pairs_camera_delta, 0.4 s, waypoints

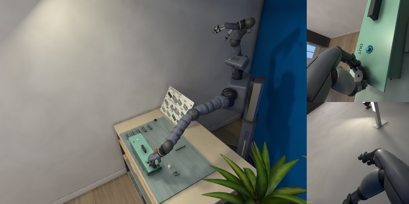R 527 -523 1464, -55 51 67, -84 -36 -41, 96, tips 15 -12 123, 21 106 124, 4 106 125, -13 107 122, -28 104 102. L 8 464 1348, 3 94 34, 95 9 -31, 22, tips 17 -24 125, 23 -61 125, 7 -61 126, -10 -43 56, -22 -42 51. Base. Camera 1219, -10 -84 -53

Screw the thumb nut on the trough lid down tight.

R: position x=-1 y=+1 z=-1 rotation rx=+0.1 ry=+0.0 rz=+0.0 | L: position x=+2 y=+4 z=-2 rotation rx=-1.2 ry=+4.7 rz=+3.3 grip=-15 thumb thumb_x=-3 thumb_y=-22 thumb_z=-7 index index_x=-1 index_y=+9 index_z=-3 middle middle_x=-1 middle_y=+11 middle_z=-5 ring ring_x=+0 ring_y=+0 ring_z=+0 little little_x=+0 little_y=+0 little_z=+0 | base forward=+0 left=+0 turn_left=+0.0
